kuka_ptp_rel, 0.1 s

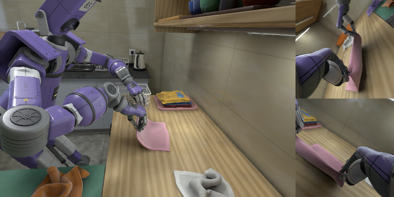R joints 73 65 -64 135 30 -65 67, 457 -159 117, 13 12 -98, 98 15 15, 0, tips 16 37 124, 22 52 126, 5 48 125, -12 47 122. L joints 83 56 -77 128 37 -41 13, 468 61 117, 41 -8 -91, -39 88 -25, 0, tips 14 -39 124, 22 -53 126, 7 -50 125, -13 -47 122. Torso joints 428. Base. Camera 449 -821 528, 6 92 -38, 100 -5 4

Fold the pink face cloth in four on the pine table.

R: PTP_REL {A1 0.22, A2 -0.18, A3 0.03, A4 -0.41, A5 0.53, A6 0.03, A7 -0.29}
L: PTP_REL {A1 0.51, A2 -0.18, A3 -0.26, A4 -0.60, A5 1.07, A6 0.35, A7 -0.72}
